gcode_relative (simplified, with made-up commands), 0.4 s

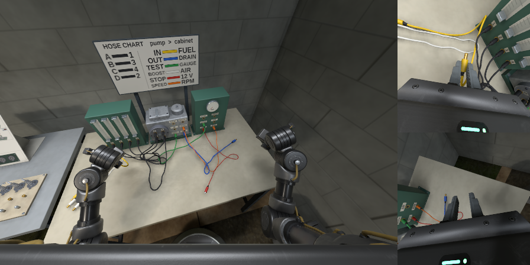R 547 -337 187, 57 -23 -79, -60 -77 -21, 25. L 465 424 123, 38 40 -83, 86 -49 15, 13. Base. Head 0 48. Camera 129 0 718, 67 0 -74, 0 -100 0

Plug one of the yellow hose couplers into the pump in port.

T2 G91 G1 X48.4 Y-80.1 Z20.8 A2.6 B0.5 C-13.8 S0.3
